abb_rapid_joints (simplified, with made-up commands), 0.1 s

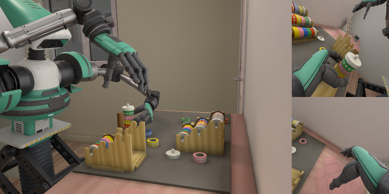R joints 120 50 -82 99 -100 88 -132, 553 -183 1159, 0 0 -100, 100 0 0, 96, tips 15 -12 123, 21 106 124, 4 106 125, -13 107 122, -28 104 102. L joints 53 84 -68 107 161 -60 -27, 362 194 936, -56 -75 -34, -80 60 0, 64, tips 15 -7 124, 24 -86 126, 6 -86 125, -10 -40 66, -21 -39 59. Torso joints 227. Base. Camera 878 -764 1260, -41 89 -20, 91 41 -4
T_ROB_R: MoveAbsJ [119.7,49.6,-81.9,98.6,-100.4,87.7,-131.5], v10, fine, tool0;
T_ROB_R: g_MoveTo 96.0;
T_ROB_R: Set_thumb [15.0,-12.0,123.1];
T_ROB_R: Set_index [21.1,105.7,124.2];
T_ROB_R: Set_middle [4.0,106.3,125.3];
T_ROB_R: Set_ring [-12.5,106.7,121.6];
T_ROB_R: Set_little [-28.1,104.4,102.2];
T_ROB_L: MoveAbsJ [52.8,83.6,-67.6,107.3,161.0,-59.9,-26.9], v10, fine, tool0;
T_ROB_L: g_MoveTo 63.8;
T_ROB_L: Set_thumb [15.0,-7.3,124.4];
T_ROB_L: Set_index [23.5,-85.9,125.5];
T_ROB_L: Set_middle [6.1,-86.2,125.5];
T_ROB_L: Set_ring [-9.6,-39.9,66.1];
T_ROB_L: Set_little [-21.3,-39.0,59.3];
Set_torso [227.2];
Set_base [0.0,0.0,0.0];

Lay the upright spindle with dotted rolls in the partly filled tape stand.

T_ROB_L: MoveAbsJ [52.7,83.7,-67.6,107.4,160.9,-59.8,-27.0], v10, fine, tool0;
T_ROB_L: g_MoveTo 61.1;
T_ROB_L: Set_thumb [15.0,-10.8,124.4];
T_ROB_L: Set_index [23.5,-83.5,125.5];
T_ROB_L: Set_middle [6.1,-83.3,125.5];
T_ROB_L: Set_ring [-9.7,-40.1,65.8];
T_ROB_L: Set_little [-21.1,-39.0,59.7];
